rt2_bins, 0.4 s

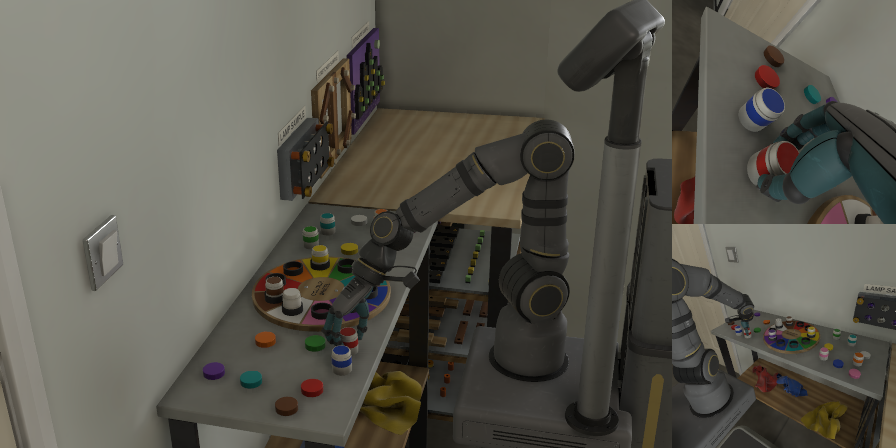R 383 111 31, 0 0 -100, 69 72 0, 30, tips 13 19 104, 18 61 105, 4 61 105. Base. Camera -4 1459 952, 26 -86 -44, -96 -27 -4

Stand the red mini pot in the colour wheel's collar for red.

0 143 114 169 130 127 119 215 129 133 125 128 123 126 128 124 127 128 128 128
